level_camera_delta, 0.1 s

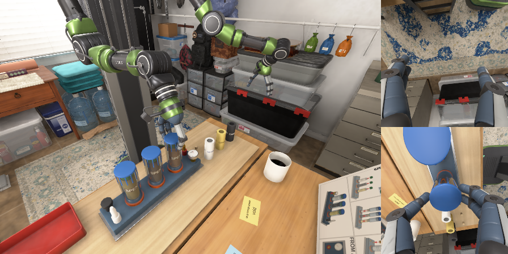R -59 366 431, 0 100 0, -60 0 80, 54, tips 0 -35 145, 12 36 146, -12 36 146. L 389 413 941, 0 100 0, -55 0 84, 126, tips 0 75 145, 12 -74 147, -12 -74 147. Base. Camera 1383, 0 59 81, 100 1 0

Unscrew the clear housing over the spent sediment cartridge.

R499500500500550500507t500497500i500503500m500502500 L500500500 B500500500
